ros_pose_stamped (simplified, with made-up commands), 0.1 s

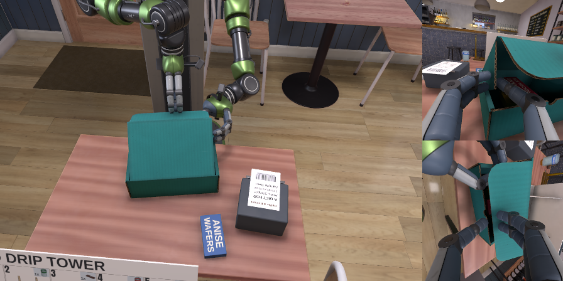R 420 7 155, 63 0 -77, 77 0 63, 15, tips 0 -16 145, 12 15 147, -12 16 147. L 483 102 106, 97 -26 0, -26 -97 0, 9, tips 0 14 144, 12 -11 144, -12 -13 146. Base. Camera 1074 34 742, -66 8 -74, 9 100 2
right_pose: {position: {x: 0.4200, y: 0.0074, z: 0.1552}, orientation: {x: 0.664, y: 0.668, z: 0.237, w: 0.237}}
right_gripper: {position: 0.0150}
right_thumb: {thumb_x: 0.0000, thumb_y: -0.0164, thumb_z: 0.1452}
right_index: {index_x: 0.0115, index_y: 0.0152, index_z: 0.1466}
right_middle: {middle_x: -0.0115, middle_y: 0.0162, middle_z: 0.1469}
left_pose: {position: {x: 0.4833, y: 0.1025, z: 0.1055}, orientation: {x: 0.701, y: -0.092, z: 0.701, w: 0.095}}
left_gripper: {position: 0.0087}
left_thumb: {thumb_x: 0.0000, thumb_y: 0.0136, thumb_z: 0.1442}
left_index: {index_x: 0.0115, index_y: -0.0113, index_z: 0.1441}
left_middle: {middle_x: -0.0115, middle_y: -0.0131, middle_z: 0.1456}
base: {forward: 0.0000, left: 0.0000, turn_left: 0.000}

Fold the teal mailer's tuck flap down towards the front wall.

right_pose: {position: {x: 0.4204, y: 0.0074, z: 0.1550}, orientation: {x: 0.665, y: 0.668, z: 0.237, w: 0.235}}
right_gripper: {position: 0.0159}
right_thumb: {thumb_x: 0.0000, thumb_y: -0.0173, thumb_z: 0.1452}
right_index: {index_x: 0.0115, index_y: 0.0159, index_z: 0.1469}
right_middle: {middle_x: -0.0115, middle_y: 0.0163, middle_z: 0.1466}
left_pose: {position: {x: 0.4563, y: 0.1067, z: 0.1086}, orientation: {x: 0.711, y: -0.086, z: 0.692, w: 0.089}}
left_gripper: {position: 0.0153}
left_thumb: {thumb_x: 0.0000, thumb_y: 0.0169, thumb_z: 0.1450}
left_index: {index_x: 0.0115, index_y: -0.0147, index_z: 0.1459}
left_middle: {middle_x: -0.0115, middle_y: -0.0161, middle_z: 0.1464}
base: {forward: 0.0001, left: 0.0000, turn_left: 0.000}
